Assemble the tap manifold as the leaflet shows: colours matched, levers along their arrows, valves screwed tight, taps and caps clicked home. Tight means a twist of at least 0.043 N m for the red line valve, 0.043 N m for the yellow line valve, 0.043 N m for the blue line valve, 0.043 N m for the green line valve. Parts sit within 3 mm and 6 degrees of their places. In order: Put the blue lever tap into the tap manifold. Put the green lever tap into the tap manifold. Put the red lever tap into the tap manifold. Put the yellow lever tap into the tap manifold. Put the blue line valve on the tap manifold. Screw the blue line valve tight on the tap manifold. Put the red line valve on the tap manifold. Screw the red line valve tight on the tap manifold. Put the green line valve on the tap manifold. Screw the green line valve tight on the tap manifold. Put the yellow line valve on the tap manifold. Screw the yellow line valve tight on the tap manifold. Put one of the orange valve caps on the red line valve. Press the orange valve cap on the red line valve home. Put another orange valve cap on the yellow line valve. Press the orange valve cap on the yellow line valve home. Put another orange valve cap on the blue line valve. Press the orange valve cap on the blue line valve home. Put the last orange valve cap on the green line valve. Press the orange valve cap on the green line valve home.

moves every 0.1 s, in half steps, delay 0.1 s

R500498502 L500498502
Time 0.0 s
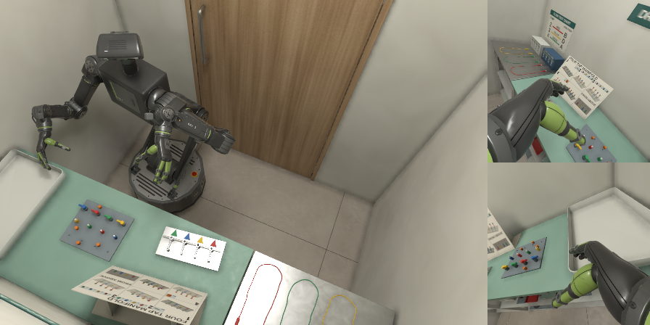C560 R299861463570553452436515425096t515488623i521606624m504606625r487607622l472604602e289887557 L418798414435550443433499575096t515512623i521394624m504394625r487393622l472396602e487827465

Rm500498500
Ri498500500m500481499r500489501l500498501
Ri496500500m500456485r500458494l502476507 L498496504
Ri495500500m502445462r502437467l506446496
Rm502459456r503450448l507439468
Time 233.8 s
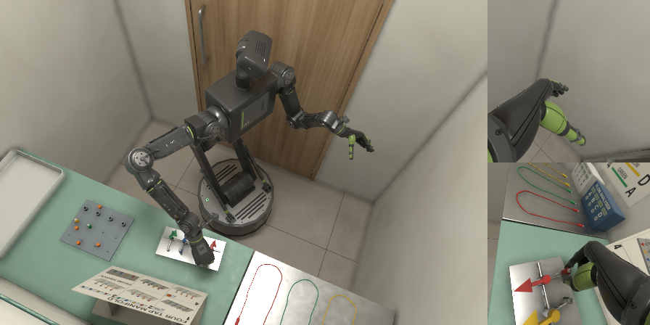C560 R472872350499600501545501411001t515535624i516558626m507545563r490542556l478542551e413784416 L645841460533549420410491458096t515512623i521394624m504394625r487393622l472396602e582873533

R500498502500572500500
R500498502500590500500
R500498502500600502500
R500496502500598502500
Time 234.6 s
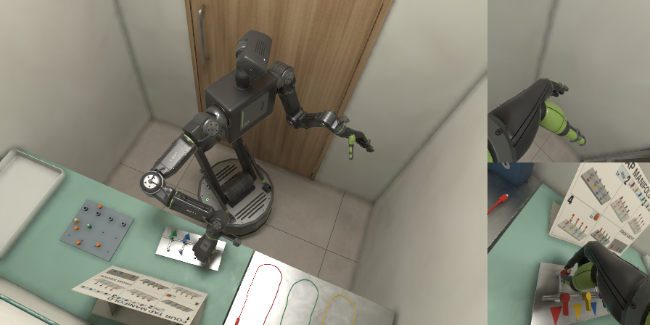C560 R472873350500600501433501426002t515534625i516558626m507545563r490543556l478542550e422814406 L645841460533549420410492458096t515512623i521394624m504394625r487393622l472396602e582873533

hold
R500496502500502500500
hold
hold
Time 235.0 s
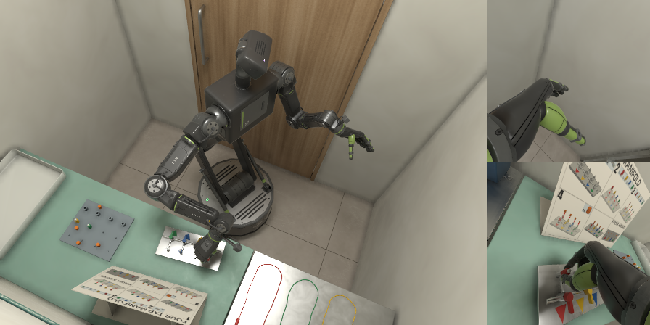C560 R472873350499600501425500434002t515534625i516558626m507545563r490543556l478542550e425818405 L645841460533549420410491458096t515512623i521394624m504394625r487393622l472396602e582873533

R500494502t502513496i502488496
R500494504498500500500t501504499i501496499
Rt500499500i500501500
R500496504500492500500t500497500i499503500
R500496502500456500500t500495500i499505500m500500501
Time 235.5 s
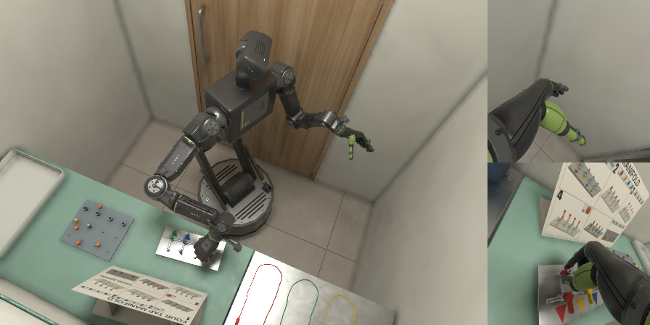C560 R472873350499600501425500434004t515533625i516559626m507545563r490543556l478542550e425817405 L645841460533549420410492458096t515512623i521394624m504394625r487393622l472396602e582873533

R500498502500416500500t500492499i499508499m500500502r500499502l500499501
R500498504500396500500t500495499m500498507r500498506l501498505
R502498506500392500500i500503500m500498508r500498504l501497505
R502498506500394498500m500500505r500498506l501499506e467408539
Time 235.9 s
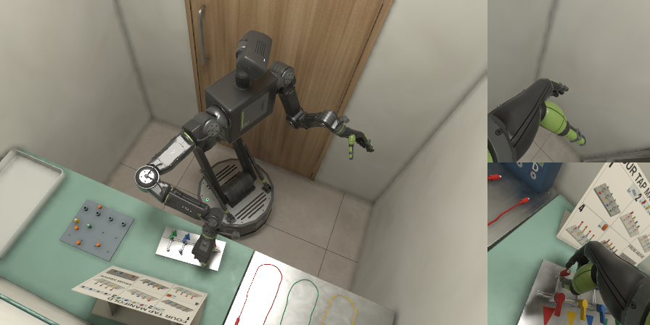C560 R472873350499600501467500406014t515526624i515566625m507545565r490542558l478541552e416803410 L645841460533549419410492458096t515512623i521394624m504394625r487393622l472396602e582873533

R502498504502398498500t500501500m499501504r500499505
R500496502500420498500m499500502l500500503e493448518
R500496502498444498500m500500502l500500502
R502498502500456498500m500500502r500500501
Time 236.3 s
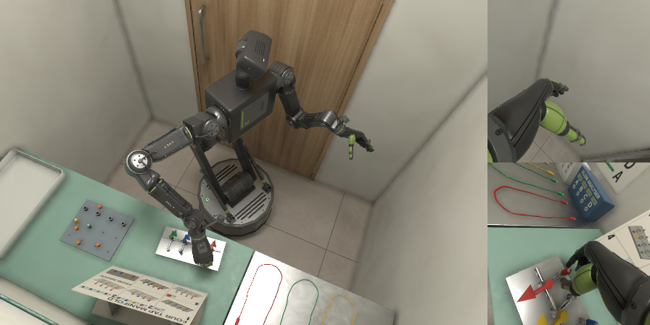C560 R472873350499600501536501407014t515527624i515567626m506544572r490540565l479539558e411788416 L645841460533549420410492458096t515512623i521394624m504394625r487393622l472396602e582873533

R502496502500460498500m500500502r500500501
R500496502500460500500
R498496502500458500500
R500498502500458500500
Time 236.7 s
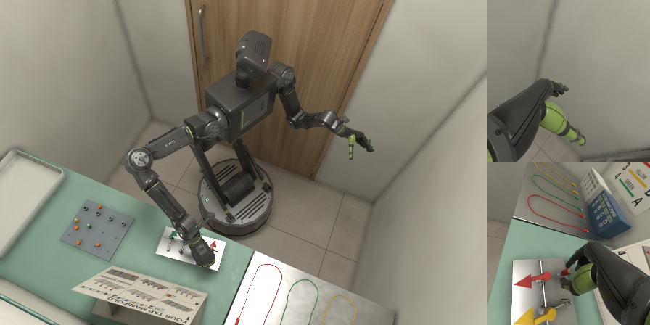C560 R472872350499600500563501422013t515527624i515567626m506544574r490540566l478539559e412784416 L645841460533549420410492458096t515512623i521394624m504394625r487393622l472396602e582873533

R502498502498458498500
R502498504500456498500
R502498504500456500500
R502498504500446500500
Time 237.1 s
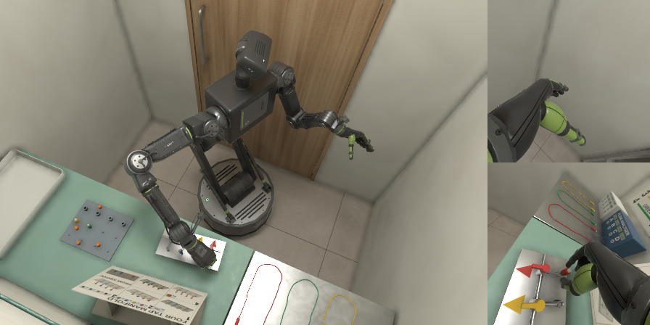C560 R472872350500600500583500445013t515527624i515567626m506544574r490540566l478539559e411790416 L645841460533549420410492458096t515512623i521394624m504394625r487393622l472396602e582873533

R502498504500428500500
R502496504500428500500
R502496502498456500500
R500498502500482500500
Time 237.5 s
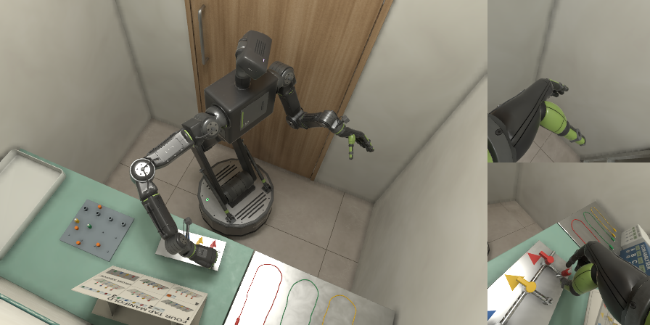C560 R472873350500600500599500488013t515527624i515567626m506544574r490540566l478539559e414800412 L645841460533549420410491458096t515512623i521394624m504394625r487393622l472396602e582873533

R498498504500494500500
hold
hold
hold
